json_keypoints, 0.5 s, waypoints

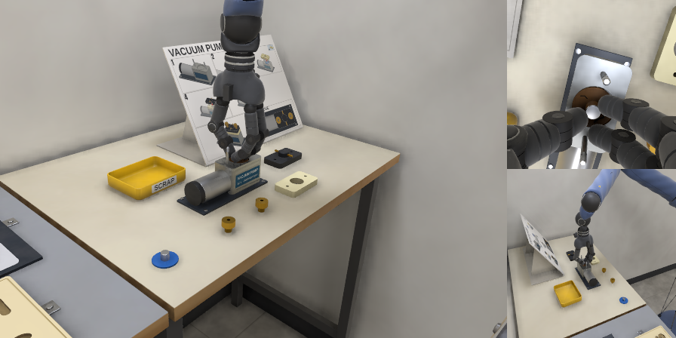R 792 -115 88, 1 0 -100, -89 -46 0, 4, tips 0 -15 176, 15 16 178, -15 8 177. Base. Camera 71 351 444, 74 -53 -42, -56 -83 5
{"arm": {"points": [790.9, -115.0, 207.8, 802.2, -109.7, 87.9, 780.9, -120.7, 87.7], "thumb": [0.0, -15.0, 175.9], "index": [15.2, 15.6, 178.2], "middle": [-15.2, 7.5, 176.8]}, "base": [0.0, 0.0, 0.000]}

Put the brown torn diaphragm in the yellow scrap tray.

{"arm": {"points": [790.7, -114.4, 244.3, 800.2, -110.1, 124.3, 782.4, -119.3, 124.2], "thumb": [0.0, -12.9, 175.3], "index": [15.2, 10.4, 176.3], "middle": [-15.2, 6.4, 177.0]}, "base": [-0.4, 0.6, 0.000]}
